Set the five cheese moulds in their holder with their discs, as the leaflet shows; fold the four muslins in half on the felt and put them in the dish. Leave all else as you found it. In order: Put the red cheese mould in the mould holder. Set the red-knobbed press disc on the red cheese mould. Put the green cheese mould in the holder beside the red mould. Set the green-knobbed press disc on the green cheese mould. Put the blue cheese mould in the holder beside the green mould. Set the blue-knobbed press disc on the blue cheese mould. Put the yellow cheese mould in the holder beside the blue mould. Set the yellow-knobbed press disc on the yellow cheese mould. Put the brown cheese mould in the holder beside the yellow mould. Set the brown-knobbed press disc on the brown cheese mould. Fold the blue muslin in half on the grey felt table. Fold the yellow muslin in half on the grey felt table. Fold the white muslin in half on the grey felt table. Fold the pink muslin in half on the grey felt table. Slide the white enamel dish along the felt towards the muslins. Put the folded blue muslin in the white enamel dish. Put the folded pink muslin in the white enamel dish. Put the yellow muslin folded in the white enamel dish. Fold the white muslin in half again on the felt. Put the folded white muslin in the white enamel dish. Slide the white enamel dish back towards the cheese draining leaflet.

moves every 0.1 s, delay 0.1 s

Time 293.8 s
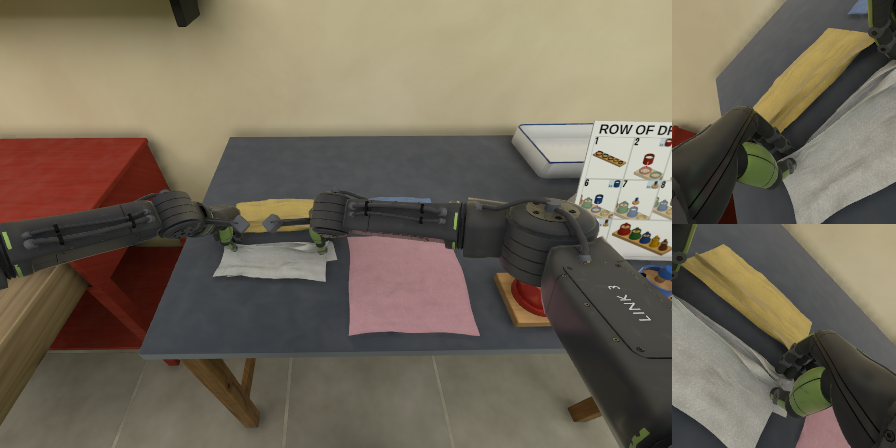C545 R491635368500600500488501599023t515528624i521566626m504567625r488565622l472566610e564569312 L440636368500600500486500401000t516462623i521448626m504449625r488453622l472451609e388561290 E500546

Rt500499500i500501500
Ri500499500
Ri500499500m500499500
Rm500498500
hold
R501498499
R501495500
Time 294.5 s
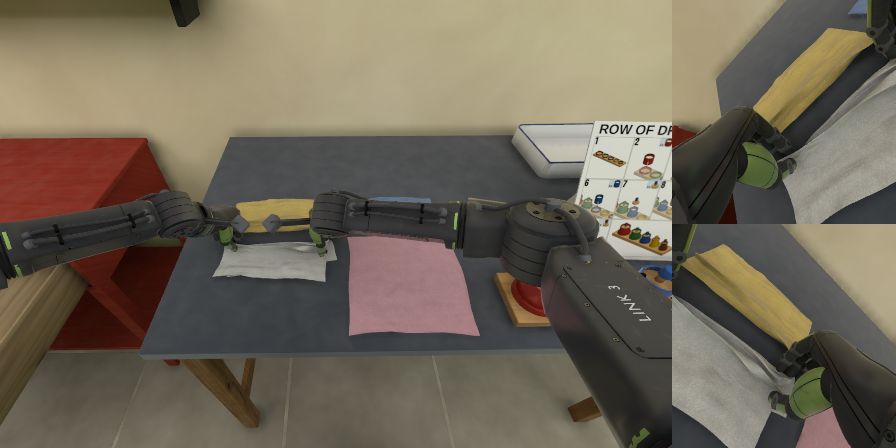C545 R491635368500600499488501599027t515526624i521567626m504568625r488568622l473569610e564569312 L440636367500600500486500401000t516462623i521448626m504449625r488453622l472451609e388561290 E500546

R501491500
R502488500501501499500
R503488499501501497500e496490503
R505490497500502496500
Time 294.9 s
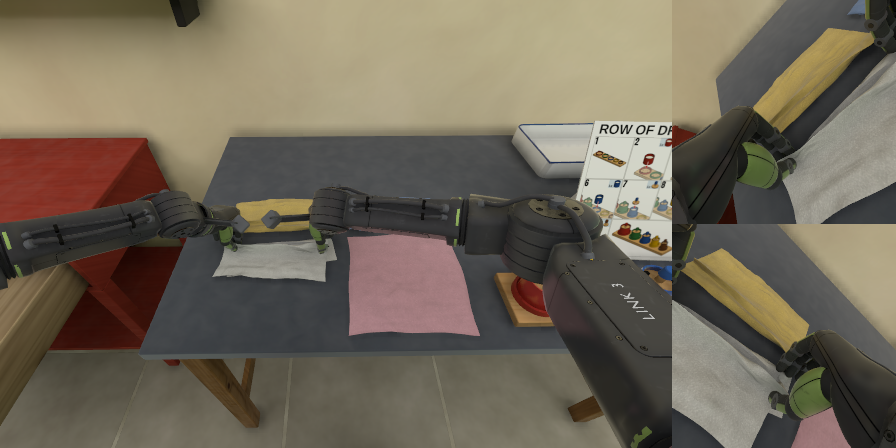C545 R492632368501600500488500599027t515526624i521567626m504568625r488568622l473569610e564568313 L440636367500600500486500401000t516462623i521448626m504449625r488453622l472451609e388561289 E500546

R506491494500502495500
R506494493501502495500
R506497494
hold
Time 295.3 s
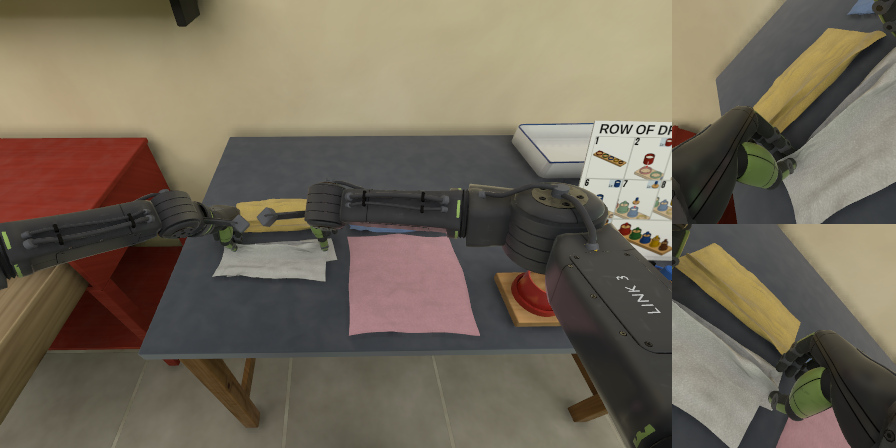C545 R494629367508600501491500600026t515526624i521567626m504568625r488568622l473569610e563564313 L440636367500600500486500401000t516462623i521448626m504449625r488453622l472451609e388561290 E500546

R502499499500500499500
hold
hold
R503499497t500505500i500495500m500495500r500495500l500495500
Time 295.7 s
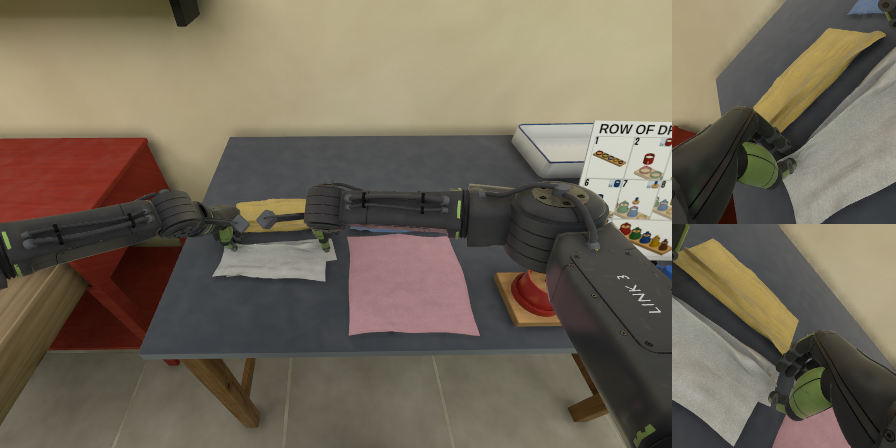C545 R494629366509600501491500600026t515526624i521567626m504568625r488568622l473569610e563564313 L440636367500600500486500401000t516462623i521448626m504449625r488453622l472451609e388561290 E500546

R505500494
R507502493t500505500i500494500m500495500r500495500l500495500
R507503492t500504500i500494500m500495500r500494500l500494500
R506504492t500504500i500494500m500495500r500495500l500494500
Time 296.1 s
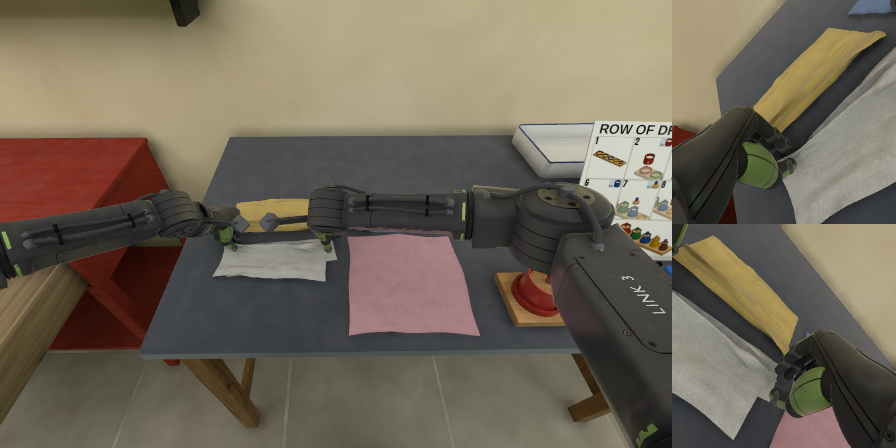C545 R496629364509600501491500600017t515530624i521562626m504563625r488563622l473565610e566564313 L440636367500600500486500401000t516462623i521448626m504449625r488453622l472451609e388561290 E500546

R505505493t500504500m500495500r500495500
R504506495t500505500
R502507496t501505499i500496499r500493500l500494500
R501508497t500502500i500500499m500499500r500499500l500500499
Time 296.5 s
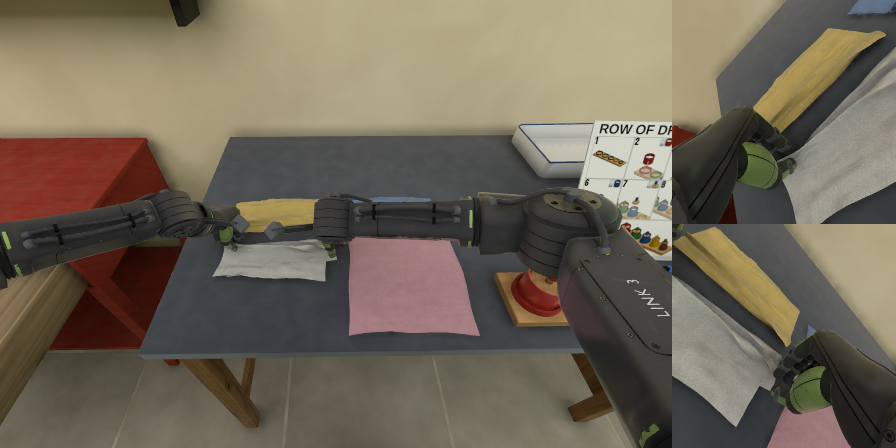C545 R498632362509600501491500600007t515535624i521556626m504557625r488557622l473559610e568565313 L440636368500600500486500401000t516462623i521448626m504449625r488453622l472451609e388561290 E500546

R501506498i500501500l500501500
R501502499l500503500
hold
R501499499
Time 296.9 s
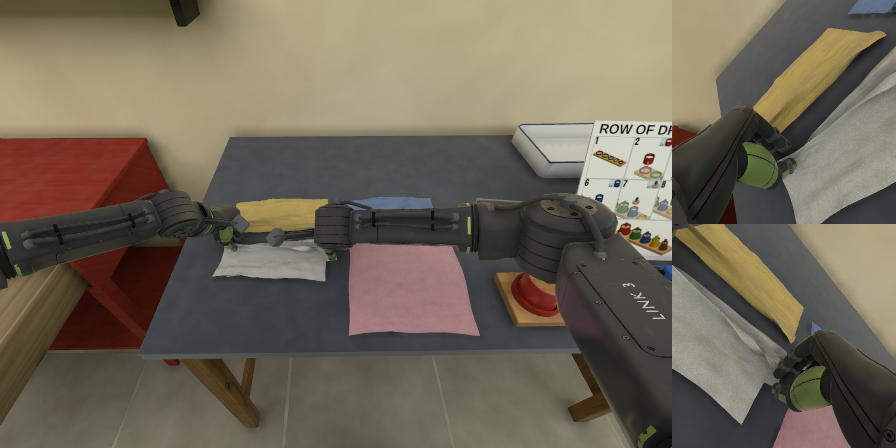C545 R498635361509600501491500600004t515537624i521557625m504556625r488556622l472559609e568567312 L440636367500600500486500401000t516462623i521448626m504449625r488453622l472451609e388561290 E500546

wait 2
R503500500
R504501501
R505504501
R504505501
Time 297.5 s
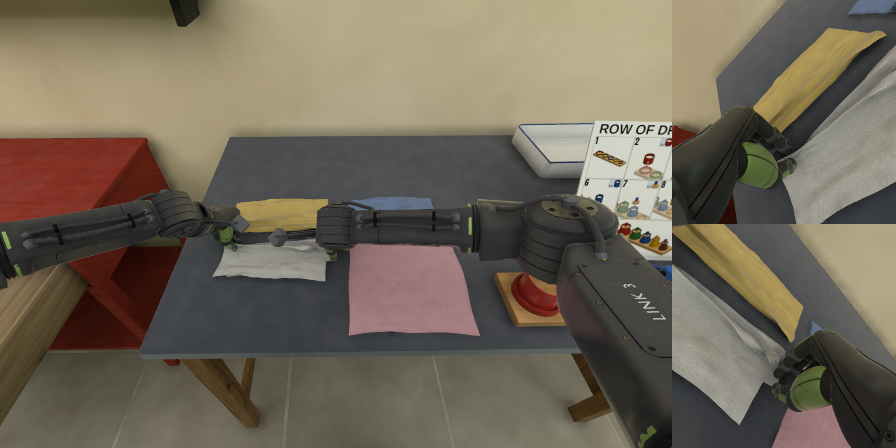C545 R499635362509600501491500600004t515537624i521557625m504556625r488556622l472559609e568567312 L440636368500600500486500401000t516462623i521448626m504449625r488453622l472451609e388561290 E500546

R503505500
R502504499
hold
hold
R502502496e501498500
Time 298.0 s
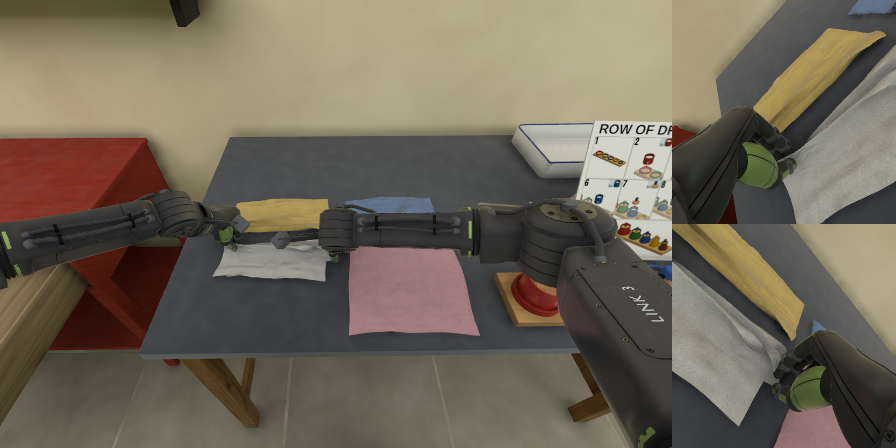C545 R500637362509600501491500600004t515537624i521556625m504556625r488556622l472559609e568569312 L440635368500600500486500401000t516462623i521448626m504449625r488453622l472451609e388561290 E500546

R502502492
R501502488499500500500i500499500
R501502484
R501503482i499494499
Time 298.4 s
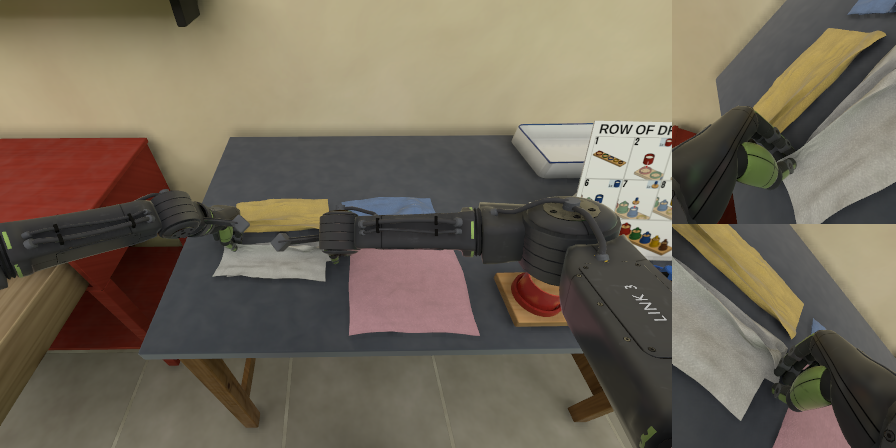C545 R500637361509600502491499600007t515537624i521561627m504556625r488556622l472559609e569568312 L440636368500600500486500401000t516462623i521448626m504449625r488453622l472451609e388561290 E500546

R500503482i499493498
R500503482i499492498
R500503482i500492497
R501502482i500493497
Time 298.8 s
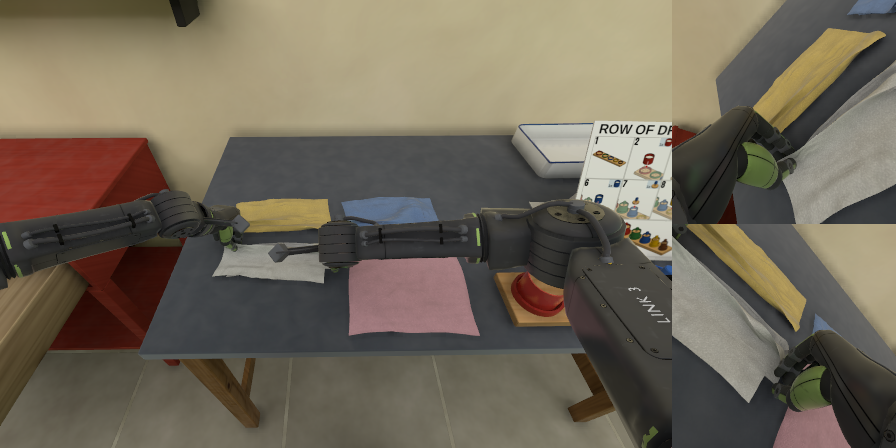C545 R499637355509600502491499600005t515537624i520559626m504556625r488556622l472559609e571569311 L440636368500600500486500401000t516462623i521448626m504449625r488453622l472451609e388561290 E500546

R501502483i500494498e501500500
R501501486
R500501490i500502501
R501501494t500497501i500503501
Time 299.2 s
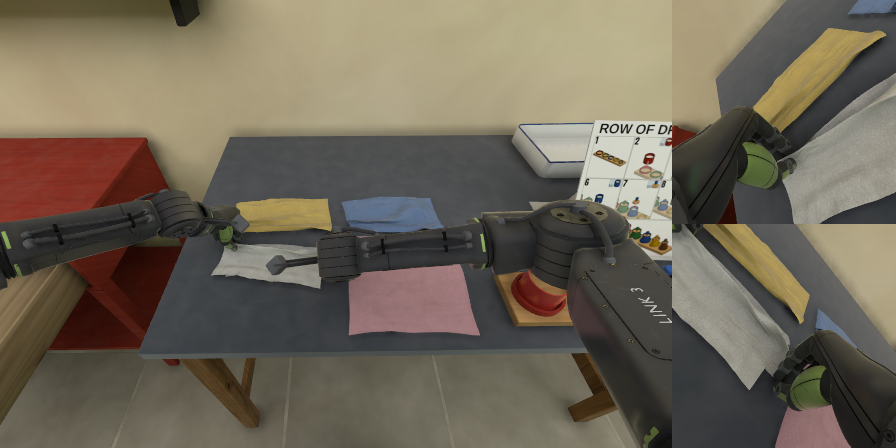C545 R499637349509600501491500600000t515540624i520552624m504556625r488556622l472559609e572569311 L440635368500600500486500401000t516462623i521448626m504449625r488453622l472451609e388561290 E500546

Rt500496501i501504501
hold
Rt500496501
R500500498t500496501i500503501
R500496498t500496501
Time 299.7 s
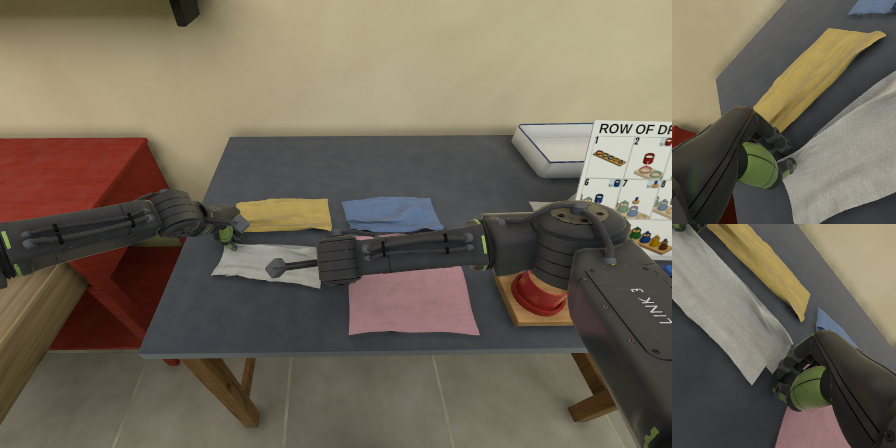C545 R499637348509600501491500600002t515539624i521555625m504556625r488556622l472559609e572569311 L440635368500600500486500401000t516462623i521448626m504449625r488453622l472451609e388561290 E500546

R499492499t500496501i500503501
R498490501500499501500t500499500i500501500
R497491502500497502500t500502500i500499500
R495493504500495502500
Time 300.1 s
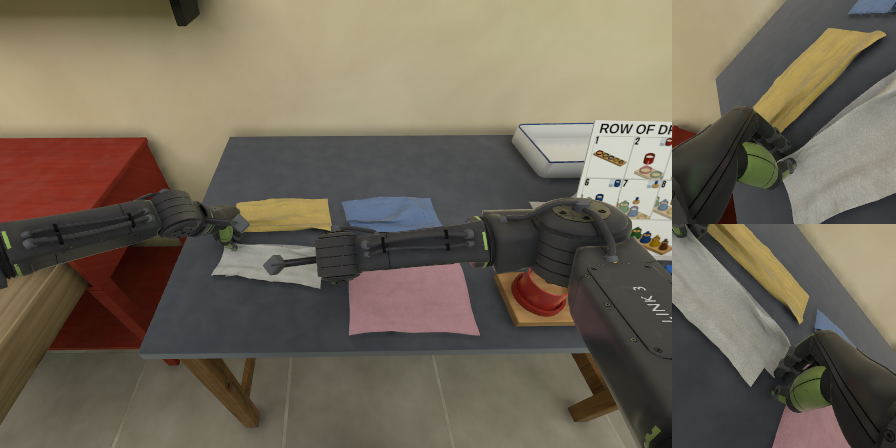C545 R499635348509600501491500600007t515535625i521558626m504556625r488556622l472559609e572568311 L440635368500600500486500401000t516462623i521448626m504449625r488453622l472451609e388561290 E500546

R494495505500494503500
R492497505499493503500
R491498505499493503500
R490498506500494503500
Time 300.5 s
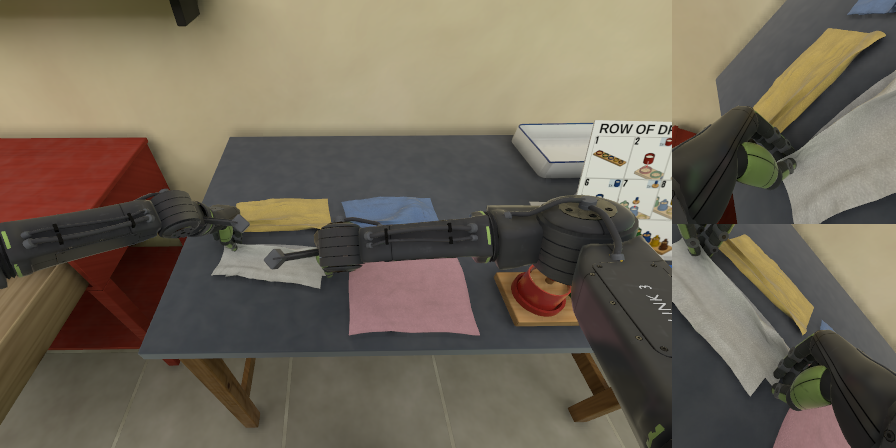C545 R496633350505600500482501598004t515537625i521557626m504556625r488556622l472559609e572567311 L440635368500600500486500401000t516462623i521448626m504449625r488453622l472451609e388561290 E500546

R490499506500494503500
R490503506500495503500
R491506505500497502500e492502501
R495508502
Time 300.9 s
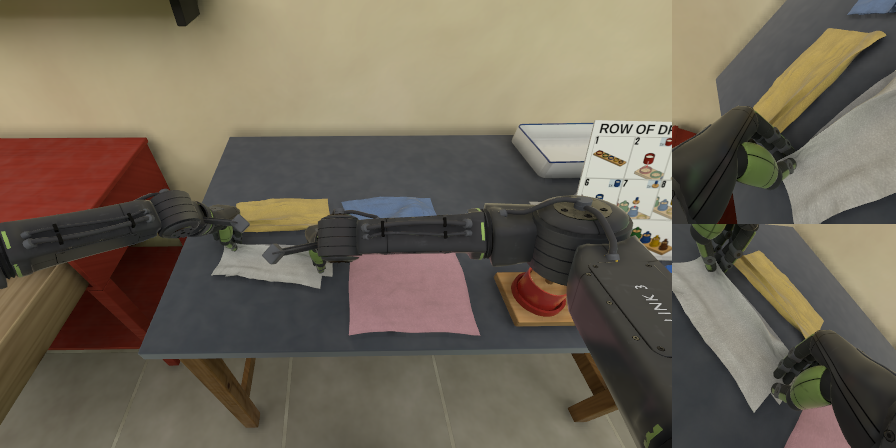C545 R491634353501600500473500596004t515537625i521556626m504556625r488556622l472559609e571568312 L440635368500600500486500401000t516462623i521448626m504449625r488453622l472451609e388561290 E500546

R499508500
R501506499
hold
Rt500500499
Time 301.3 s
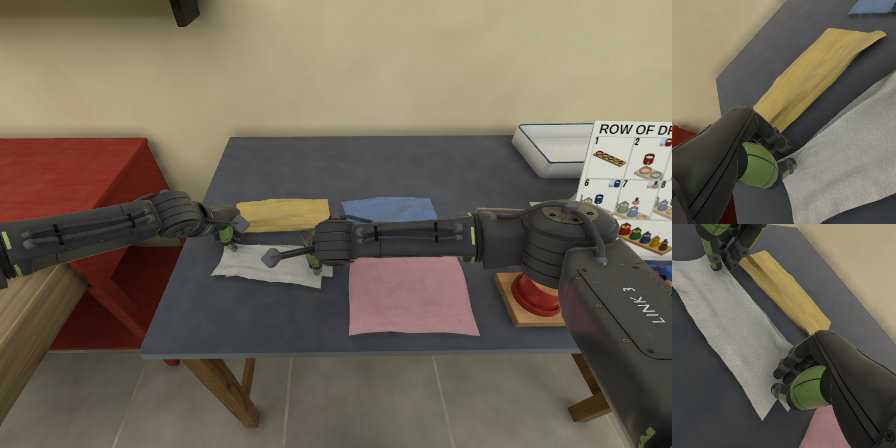C545 R489637354500600500472500596004t515537625i521556626m504556625r488556622l472559609e569569312 L440636368500600500486500401000t516462623i521448626m504449625r488453622l472451609e388561290 E500546

hold
hold
R502500501t500501500
R503500504
R504500508i500501500
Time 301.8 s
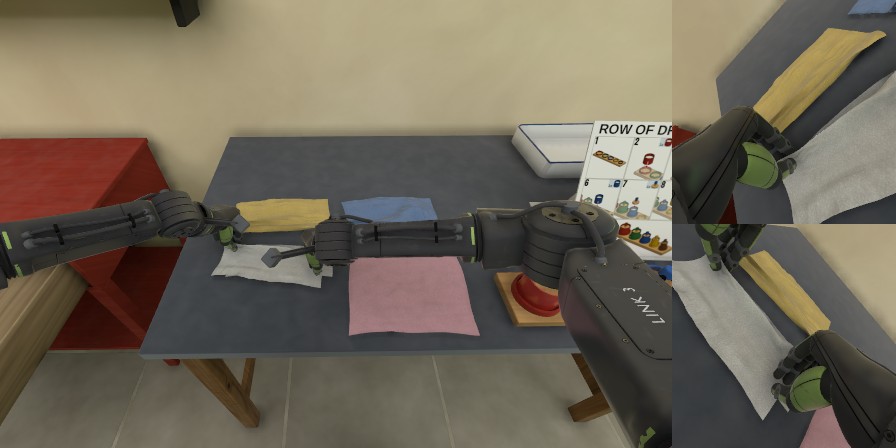C545 R489637354500600500472500596004t515537624i521556625m504556625r488556622l472559609e569569312 L440636368500600500486500401000t516462623i521448626m504449625r488453622l472451609e388561290 E500546

R504500511m500501500
R504500512
R504500512t499503499
R504500509
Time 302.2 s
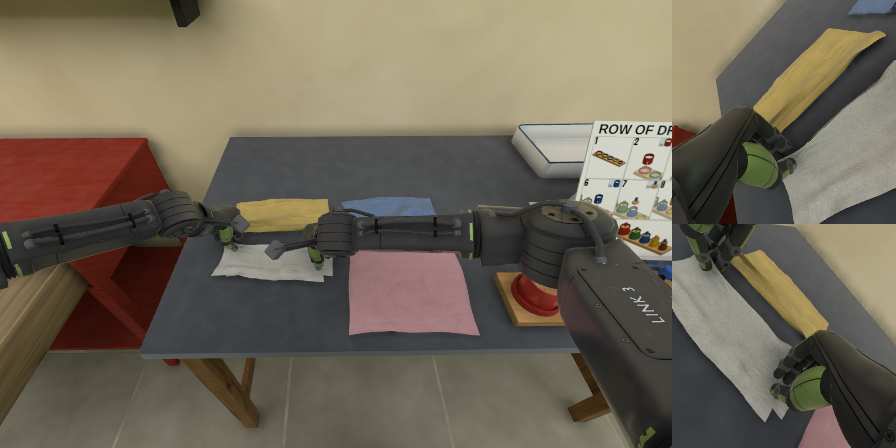C545 R490637358500600500472500596005t516536625i521556625m504556625r488556622l472559609e569569312 L440636368500600500486500401000t516462623i521448626m504449625r488453622l472451609e388561290 E500546

R503500506
R503500503
hold
hold
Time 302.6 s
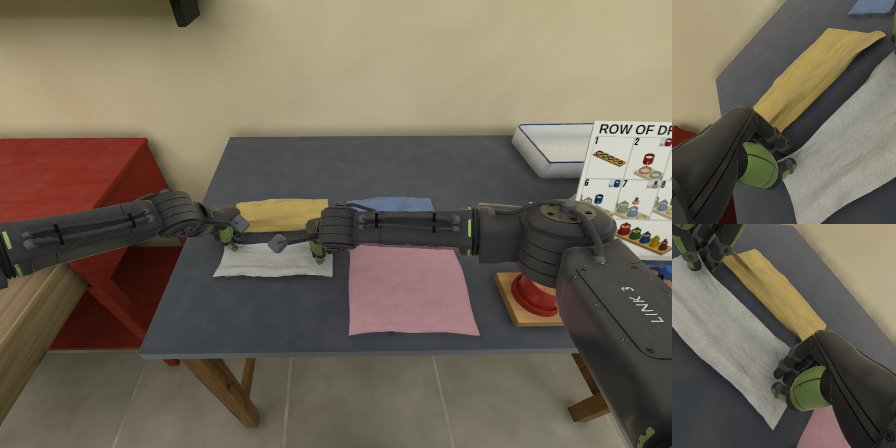C545 R491637361500600500472500596004t515538624i521556625m504556625r488556622l472559609e568569312 L440636368500600500486500401000t516462623i521448626m504449625r488453622l472451609e388561290 E500546

R501498500t499493500i500508500m500508501r500508500l500507500 Lt502483494m501505498
R501496500t499478500i500522500m500523500r500517500l499517500 Lt501490496i500505497m500500499r499494500l499494501
R501494499t499472499i500520500m500525499r500522500l500518501 Lt500503500i500492500m500490500r499487500l499486501
R501492499t500482500i500515500m500522498l500513500 Lt499511501i500487500m500489500r500483501l500484500
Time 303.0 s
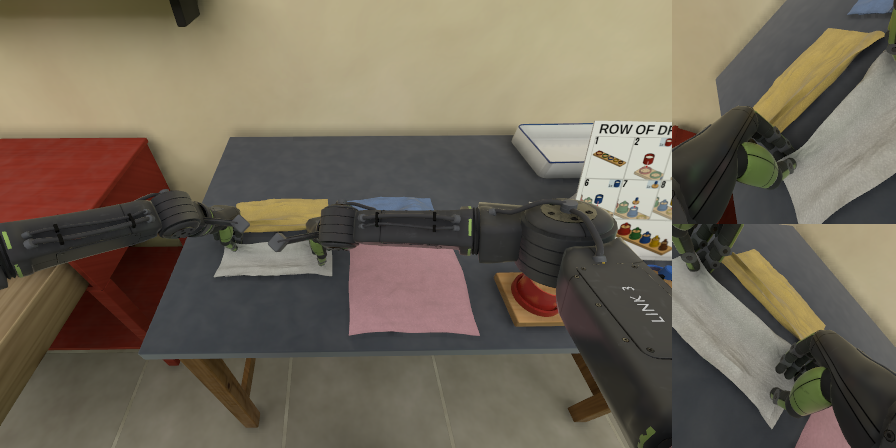C545 R491636361500600500473500596030t514525624i521570626m504570625r487568622l472570610e568569312 L440636368500600500486500401000t516462623i521447626m504447625r487450622l472448610e388561290 E500546

R501491499t501494500m500507500l501508499 Lt499514502i500484500m500486500r501489500l501485499
R501491499i500502500m500499501 Lt499510501i500491499m500491500r501491500l501492499
R501492499m500495501 Lt500504500m500495500l501495500
R501492499500501500500e498493502 L501499500
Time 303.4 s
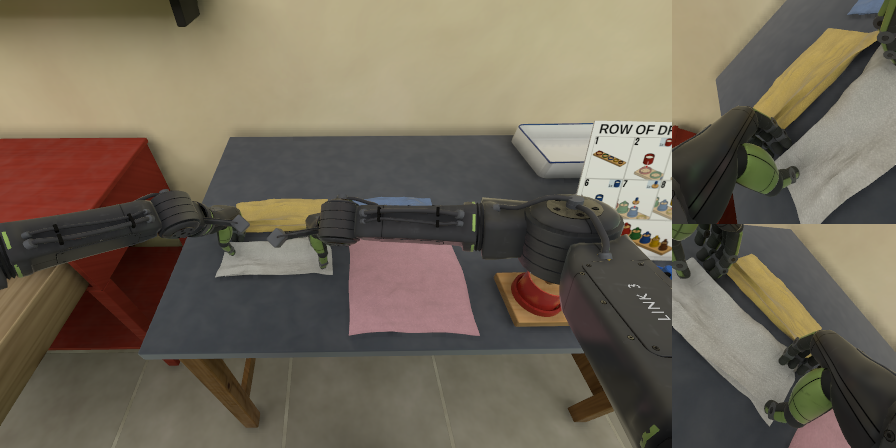C545 R491633361500600500473500596051t515514624i521579625m504582625r487580622l472581609e569567312 L440636367500600500486500401026t515474624i521432625m504433625r488435622l472431609e388561290 E500546

R502492499500502500500l500501500 L501500502l500499500
R502492499500502500500 L501500506
R503493499500503500500 L501499510
R504493499 L501498513
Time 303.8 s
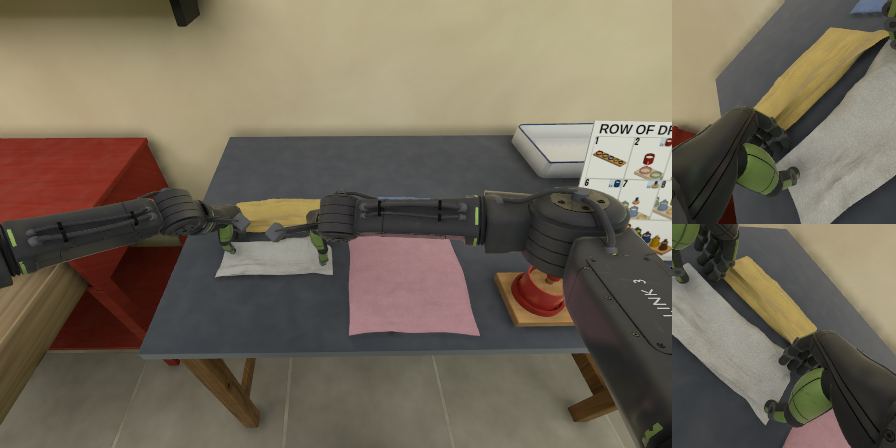C545 R491630361500600500475500597050t515514624i521579625m504579625r487580622l472582609e569565312 L440636370500600500486500401027t515474624i521433625m504432625r488432622l472430609e389562290 E500546

R505493498500502500500 L502496512
R505492498500502500500 L502493508
R504492498500502500500 L503488503
R505493498500503500500 L503484500
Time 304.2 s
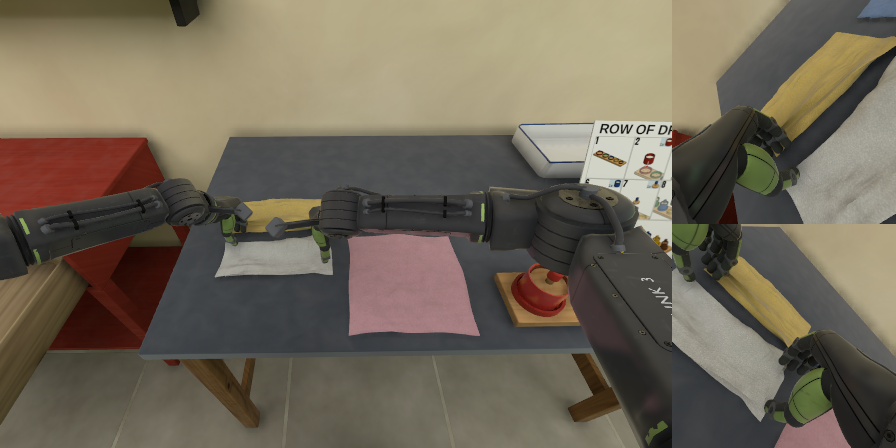C545 R493628361500600500478500598050t515514624i521579625m504579625r487580622l472582609e570564312 L440634374500600500486500401027t515474624i521433625m504432625r488432622l472430609e392561293 E500546

R506494498 L504482499
R507494498500502500500 L505483498e500492501
R507493498500502500500 L506485497e500491501
R507493498500502500500 L507486495
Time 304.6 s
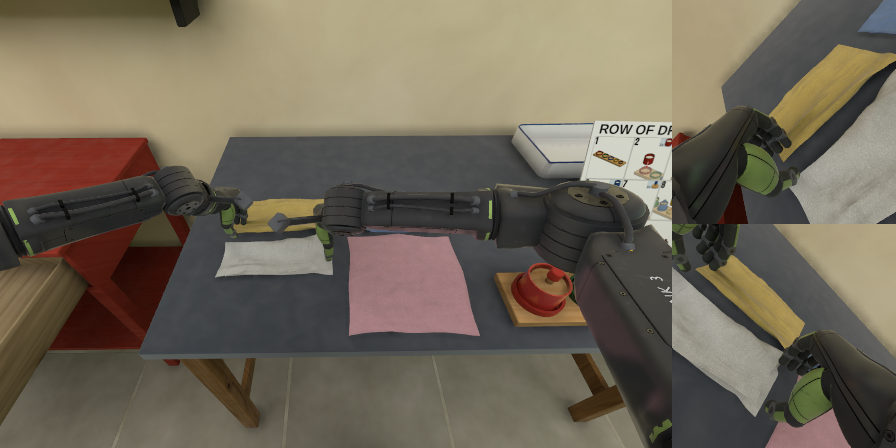C545 R495625360500600500482500598050t515514624i521579625m504579625r487580622l472582609e572562312 L442628374500600500486500401027t515474624i521433625m504432625r488432622l472430609e391559293 E500546

R506495498500502500500 L507489494
R504496498 L506491496
L503495497
hold
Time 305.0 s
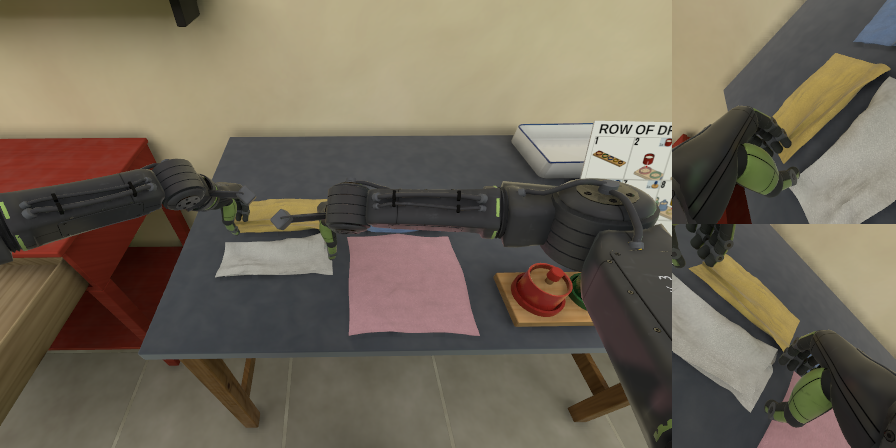C545 R497624360500600500484500599050t515514624i521579625m504579625r487580622l472582609e574561312 L444624373500600500486500401027t515474624i521433625m504432625r488432622l472430609e391556293 E500546

L501499499
hold
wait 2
R509499499500501500500t500488500i500512500m500512500r500512500l500510499 L509499497t500513500i500487500m500487500r500486500l500487500
R518499498t500485500i500515500m500515500r500515500l500513498 L518499495t500525500i500475500m500476500r500476500l500480500
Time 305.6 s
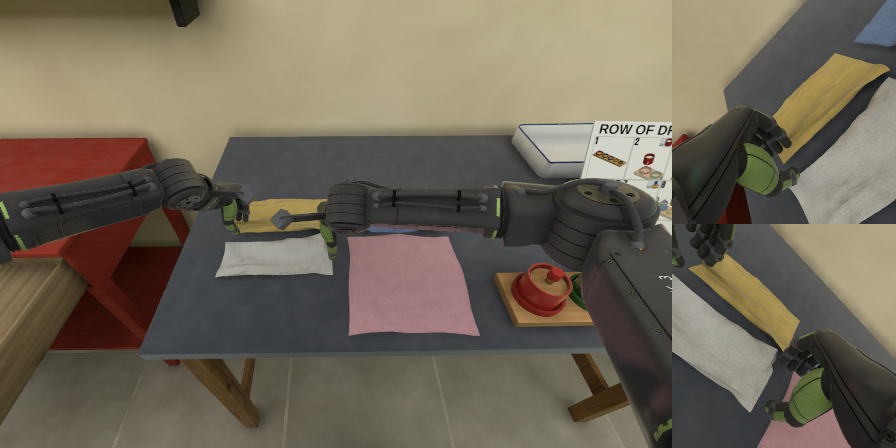C545 R497624360500600500484500599050t515514624i521579625m504580625r487580622l472582609e574561312 L444624373500600500486500401027t515474624i521432625m504432625r488432622l472430609e391556293 E500546

R528499497 L529498492t500524500i500476500m500478500r500478500l500480498
R534499496500501501500l500505498e528496491 L536498490i500485500m500485500r500485499l501489498
R537499495 L538498489500499500500t500506500l500494498
R536498495500501500500l500501500 L537499488e520501515
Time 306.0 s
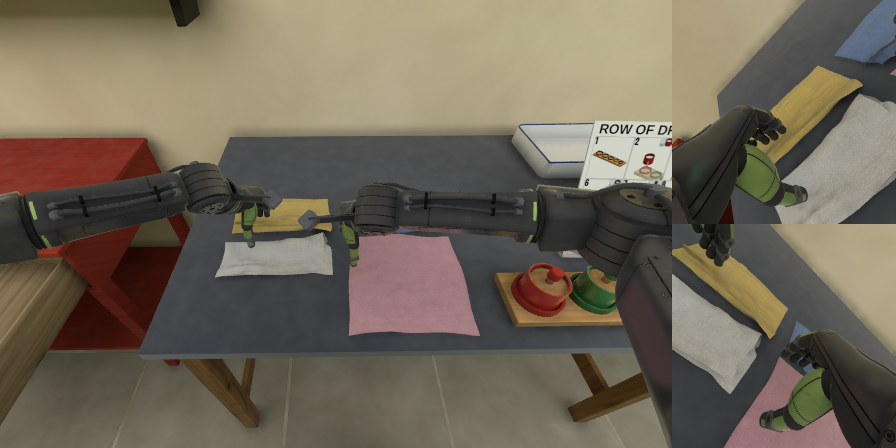C545 R509624359500600500486500599079t515500624i521594625m504594625r487594622l472595607e583561309 L457624369500600500486500401078t515499624i521406625m504407625r488407622l473409609e395557297 E500546

R536499494 L537499487e521500515
R535499494500501500500 L536499488l500498499
R535500493 L536499487500499500500
R534499493500501500500 L536499486
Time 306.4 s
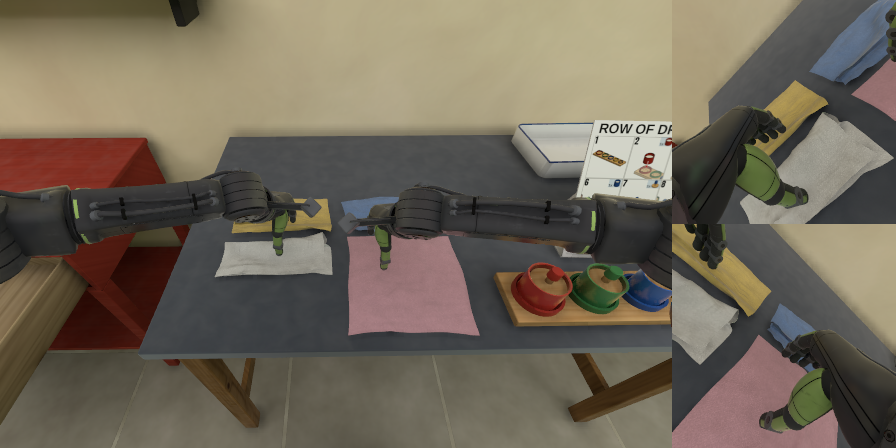C545 R525623357500600500487500599080t515499624i521594625m504594625r487595622l472596607e596559303 L473624365500600500487500401080t515501625i521405625m504406625r488405621l472406607e403558302 E500546

R534500493 L535500486
R534501493500501500500e523495481 L535502486e526504512
R533504492 L534505485e527505511
R532506492500501500500 L533508485501499500500e528506510
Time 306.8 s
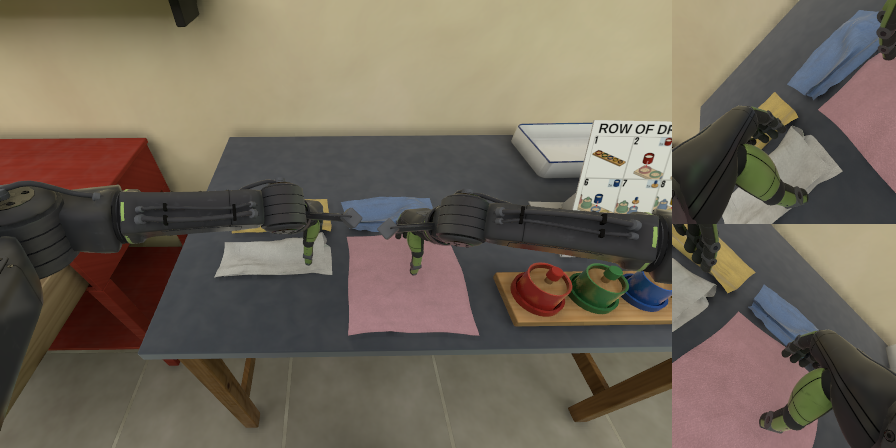C545 R540624354500600500488500599080t515499624i521594625m504594625r487595622l472596607e608558294 L488624359500600500488500401080t515501625i521405625m504406625r488405621l473406608e413560308 E500546

R532509491 L533510484
R532510490500501500500 L533511484
R532512489500502500500 L532512484
R531512490 L531513484
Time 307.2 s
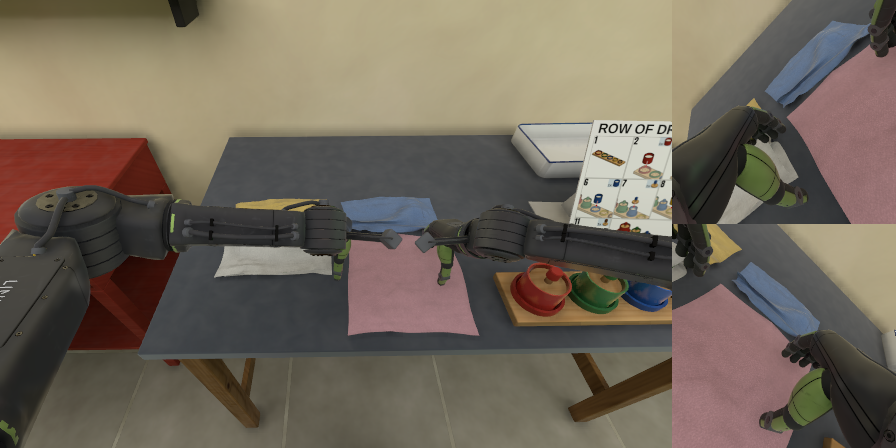C545 R554629351500600500490500599080t515499624i521594625m504594625r487595622l472596607e616559284 L503629353499600501489501401080t515501625i521405625m504406625r488405621l473407608e425564311 E500546

R524510492 L525511486
R517507494 L517508490500499500500
R508504496 L508503495
L501500498
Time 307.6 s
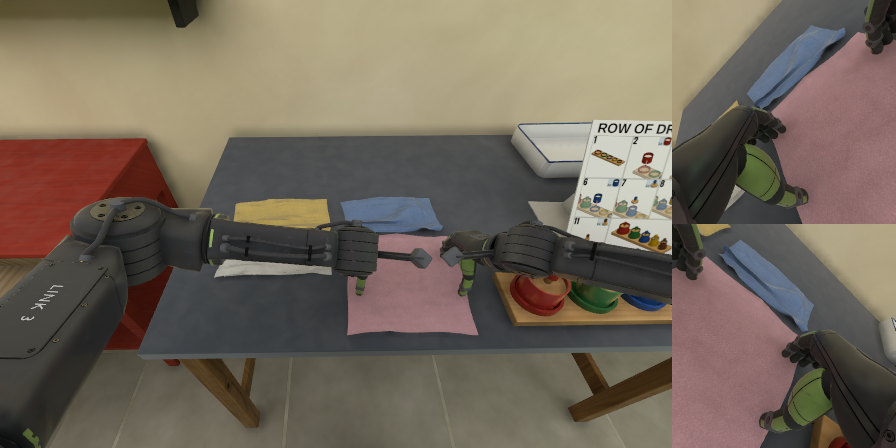C545 R564633348500600500491500600080t515499624i521594625m504594625r487595622l472596607e621560276 L513634348499600501489501401080t515501625i521405625m504406625r488405621l473407608e435569313 E500546

hold
hold
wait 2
R499498499
R498497499 L498499499e500496501
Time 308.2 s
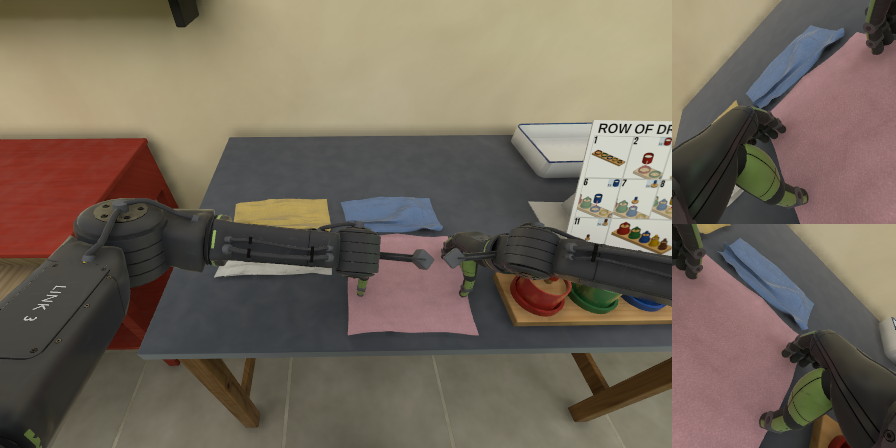C545 R564634348500600500491500600080t515499624i521594625m504594625r487595622l472596607e622560276 L513634348499600501490501401080t515501625i521405625m504406625r488405621l473407608e435569312 E500546

hold
hold
hold
R499501499 L499500499
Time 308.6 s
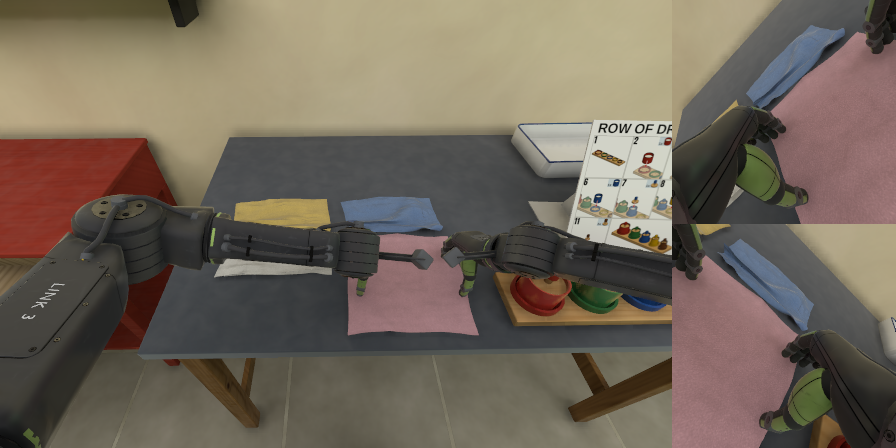C545 R564633348500600500491500600080t515499624i521594625m504594625r487595622l472596607e622560276 L513634348499600501489501401080t515501625i521405625m504406625r488405621l473407608e435568313 E500546

R499502500 L499502499
R499504500 L499504499
R499505499 L499505499
R499506499 L499505500
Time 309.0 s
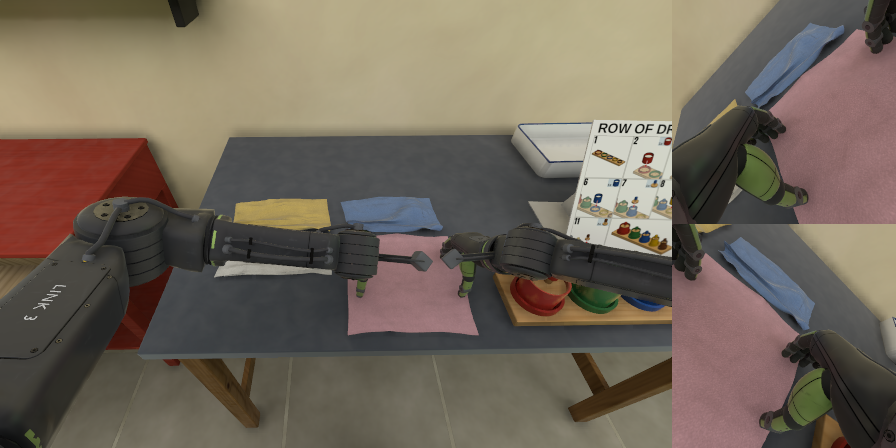C545 R564635348500600500491500600080t515499624i521594625m504594625r487595622l472596607e622560276 L512636348499600501490501401080t515501625i521405625m504406625r488405621l473407608e435569313 E500546

R499505500 L499505500
R498504500 L499504499
R498502499 L499502499
R499501499
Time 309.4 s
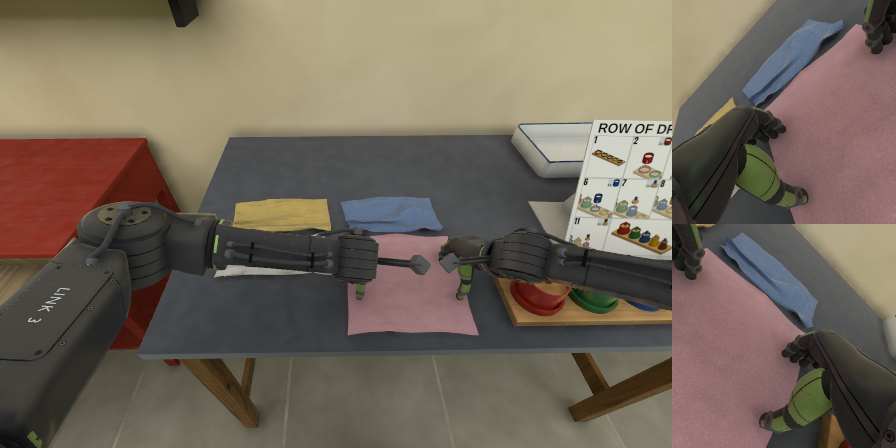C545 R563637348500600500491500600080t515499624i521594625m504594625r487595622l472596607e621561277 L512638348499600501490501401080t515501625i521405625m504406625r488405621l473407608e436570312 E500546

L499500499
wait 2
Rt500513500i500488500m500488500r500489500l500492503 Lt500489500i500513500m500512500r500512500l500513502
hold
Rt500512500i500489500m500488500r500489500l500491502 Lt500489500i500512500m500512500r500512500l500511501
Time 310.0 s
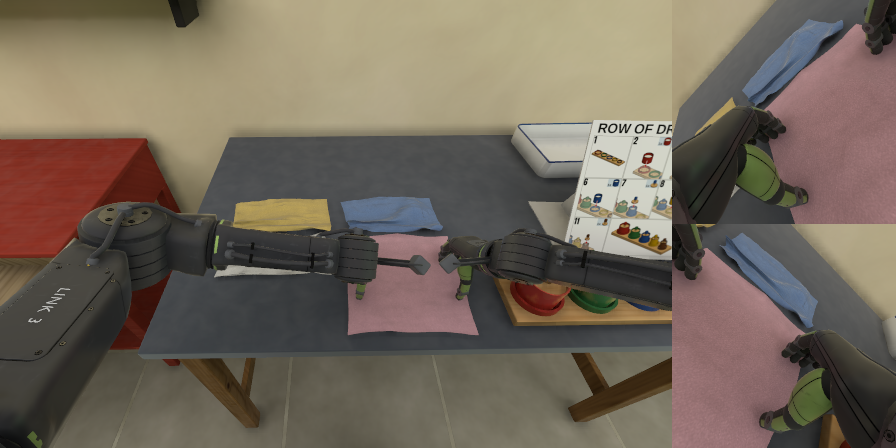C545 R564637348500600501491499600076t515501624i521592626m504593625r487592622l472594607e621562277 L512638348499600501490501401077t515499625i521408625m504407625r488408622l473409608e436570312 E500546

Rt500511500i500489500m500488500r500488500l501488500 Lt500489500i500512500m500512500r500512500l500508499
Rt500511500i500490500m500488500r500489500l500489500 Lt500489500i500505500m500512500r500510500l500503500
Rt500511500i500495500m500489500r500495500l500491499 Lt500490500i500505500m500511500r500505500l500504500
Ri500497500m500495500r500497500l500496500 Lt501491500i500503500m500506500r500503500
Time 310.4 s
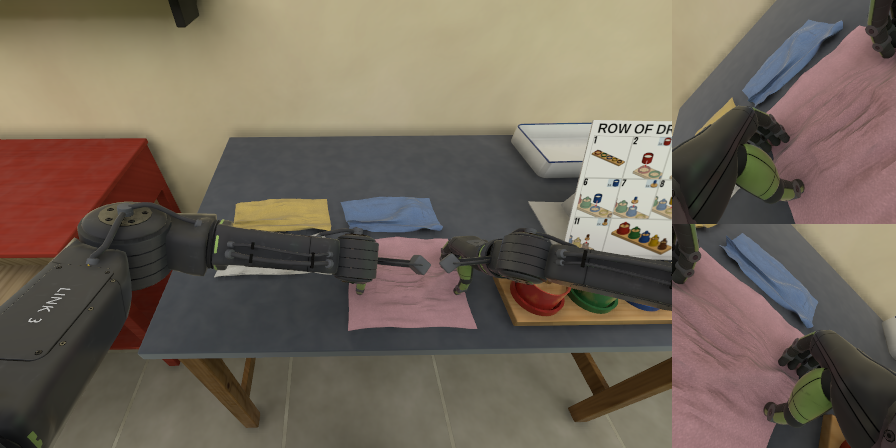C545 R563637348500600500491500600050t515513624i521576626m504579625r487576622l473579609e621562277 L512638348499600501489501401051t514488625i521424625m504421626r488424622l473423609e436570312 E500546

Rt500503500m500496500 Lt501499500m500501500r500504500l500505500
Ri500497500m500499500r500493500l500495500 Lt501494499i500505499m500502499r500506500l500506500
Rt501507499i500495499m500497500l500494500 Lt501489498i500507499m500505499r500506500
Rt501512498i500493499m500496499r500494500 Ll500503500
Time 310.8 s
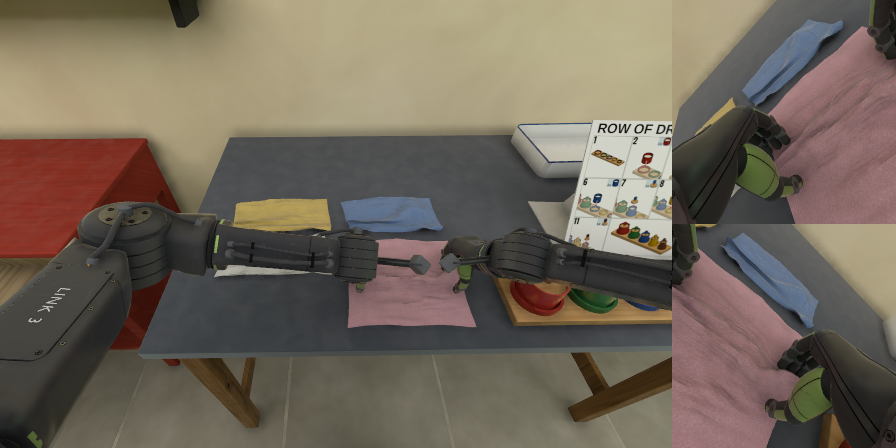C545 R563637348500600500491500600043t515515625i521572626m504574625r487572622l472574609e621562277 L512638348499600501489501401043t515484625i521428625m504425626r488429622l473428609e436570313 E500546

Rl500497500 Lt501491499i500504500r500503500l500503500
Rt500509498i500495499m500495499r500497500l500497500 Lt500495500i500503500m500504500r500503500l500504500
Rt500503500r500497500l500497500 Lt500499500r500504500l500504500
Rt499495502i500507501m500501501r500507500l500507500 Lm500504500l500503500
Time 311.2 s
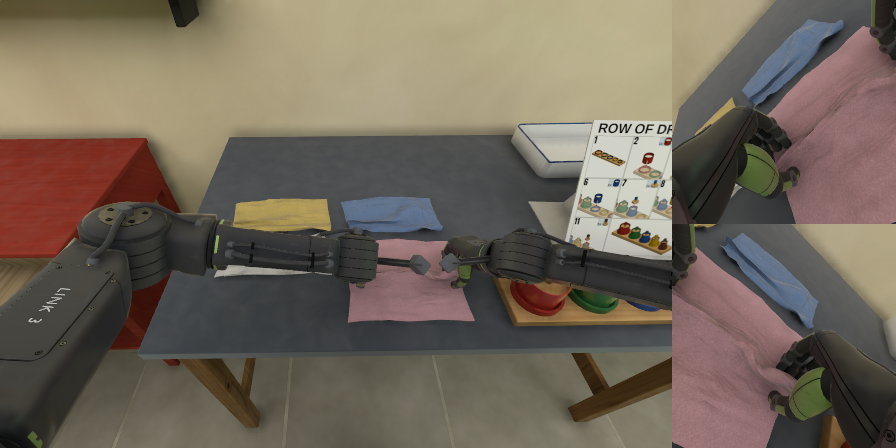C545 R563637348500600500491500600027t516527623i521565625m504572625r487566622l472568609e621562277 L512638348499600501489501401027t515474623i521434625m504429625r488434622l472432610e436570312 E500546

Rr500507499 Lt500501500r500503500l500503500
Rt499494501r500507499 Lt500502501
Rt499494501 Li500500501r500502500
Rt500493501m500503501r500501500 Lt500502501
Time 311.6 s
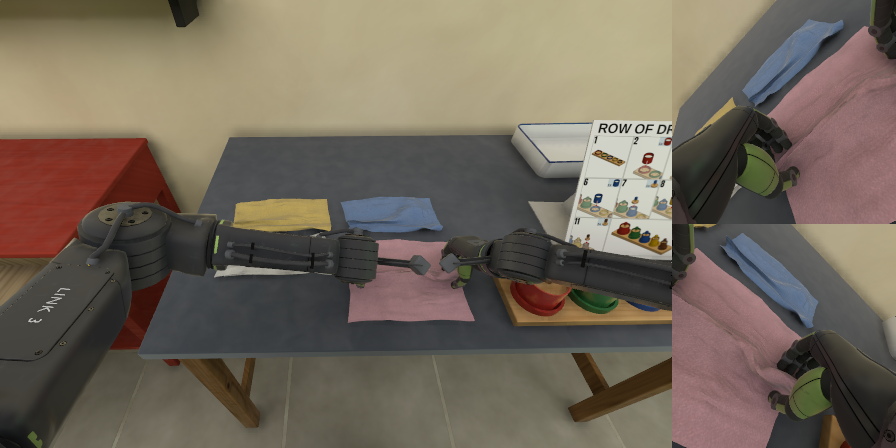C545 R563637348500600500491500600030t515526624i521572625m504571625r487572621l472575609e621562277 L512638348499600501489501401026t515474624i521436624m504432625r488438622l472436610e436570312 E500546

R499499499t500493501 L499499499m500502500l500501500
Lt500501500i500501500m500502500r500502500l500502500
Rt499494500 Li500502500m500502500
Rm499502500 Lt500499500l500502500
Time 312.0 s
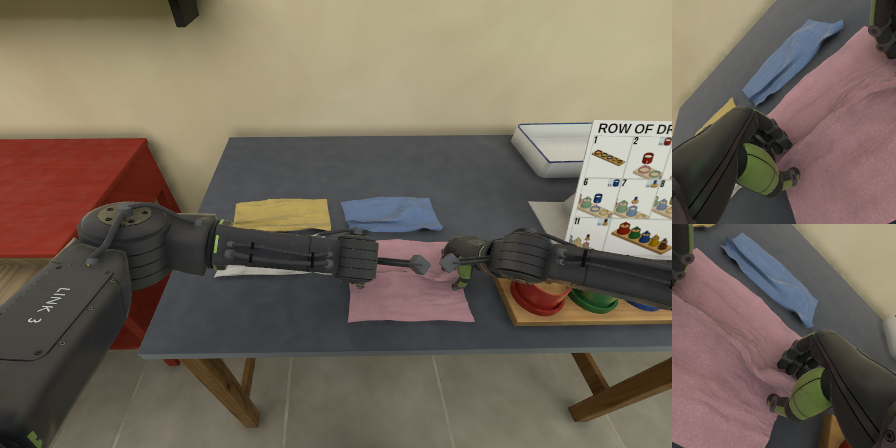C545 R563637348500600500491500600036t515522625i521572625m504572625r487573621l472575609e621562277 L512638348499600501490501401025t515475624i521435625m504434625r488440622l472437609e436570312 E500546

Lm500501500
Rt500498500 Lm500501500r500501500
Rt500504500i500495500m500496500r500496500l500495500 Lt500496499i500504499m500502500l500501500
Rt500505500 L499500499t500492498i500506498m500503499r500501500
Ri500494500m501495500r500496500l500495500 Lt500491498i500507498m500503499r500501500l500501500
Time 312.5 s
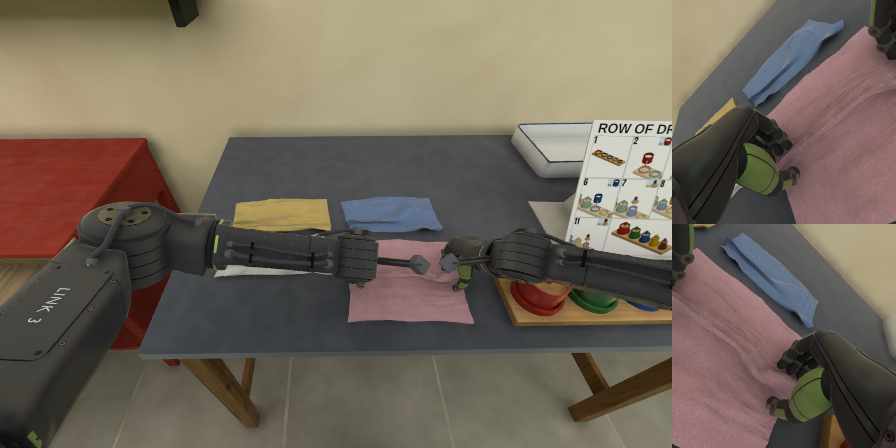C545 R563637348500600500491500600038t515519624i521571626m503572625r487572621l472574609e621562277 L512638348499600501490501401022t515474624i521437626m504436625r488441622l472440609e436570312 E500546

Rt500505500i500494500m500495500r500496500l500495500
Rt500506500i500495500m500495500r500496500l500495500 Lt500496499m500502500r500501500l500501500
Ri500494500m500495500r500496500l500495500 Li500502500r500502500l500502500
Rt501507500i500494500m500494500r500496500l500494500 Lt500498500m500502500
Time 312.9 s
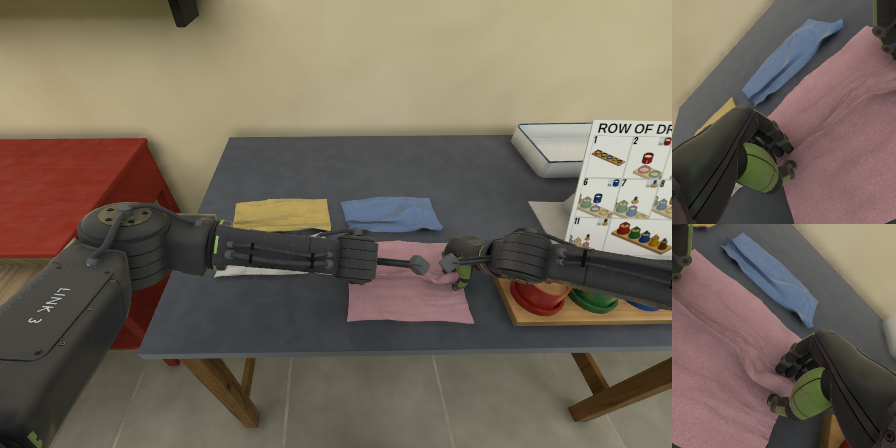C545 R563637348500600500491500600028t514522625i521564626m504567626r487567621l472567609e621562277 L512638348499600501490501401009t515465622i521443624m504439624r488442622l472441609e436571312 E500546

R500500500t501508500i500494500m500494500r500496500l501494500 Lt500496500i500503500m500502500
Rt501503500i500494500m500494500r500496500l501494500 Lt501490497i500506498m500504499r500502500l500501500
Ri500494500m500494500r500496500l500494500 Lt501488496i500507498m500504499l500502500
Rt500503499i500494500m500494500r500496500l500495500 Lt501490496i500507498m500504499r500503500l500503500
